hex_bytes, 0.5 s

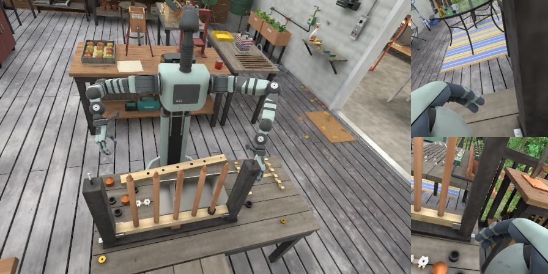R -346 857 766, 48 87 -8, -17 0 -99, 65, tips 13 0 104, 20 78 105, 5 78 105, -8 34 55. L 378 909 713, -43 88 -21, -59 -10 81, 62, tips 13 -2 104, 20 -76 106, 5 -76 105, -8 -34 55. Base. Camera 1814, 10 68 73, 99 -15 0

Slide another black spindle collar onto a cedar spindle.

8008008008008008002F88008008008008008008008008008008008003FE593C498847C46E33B9800800800800800800800800800800800800800800800
